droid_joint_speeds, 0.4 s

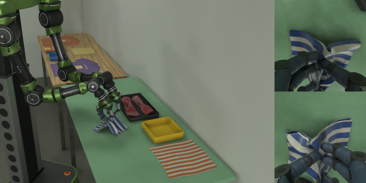R joints -21 10 96 -14 -69 -148, 566 -43 87, 0 12 -99, -99 13 2, 0, tips 0 -6 142, 12 9 144, -12 7 144. L joints -20 13 92 -3 -66 -165, 579 30 87, -3 -12 -99, 99 -13 -2, 0, tips 0 5 143, 12 -9 145, -12 -7 146. Torso joints 722. Base. Camera 1146 -1496 1014, -24 87 -43, 96 27 3

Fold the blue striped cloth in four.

[-0.01, 0.02, 0.10, -0.02, -0.13, 0.02, 1.00, 0.000, 0.000, 0.000, 0.000, 0.000, 0.000, 0.000, 0.000, 0.000, 0.01, 0.02, 0.10, 0.04, -0.12, -0.06, 1.00, 0.000, 0.000, 0.000, 0.000, 0.000, 0.000, 0.000, 0.000, 0.000, 0.000, 0.000, 0.000, 0.000]
